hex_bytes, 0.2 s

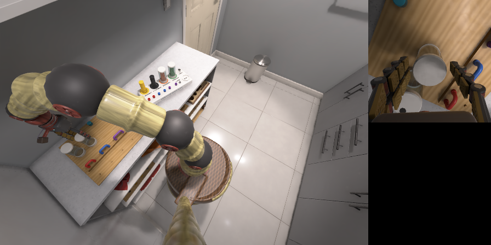R -577 675 253, 1 100 0, 100 -1 -4, 74. Base. Camera 794, 1 89 45, 100 -1 0

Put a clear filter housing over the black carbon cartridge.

8018038F280B7FF800A38800800800
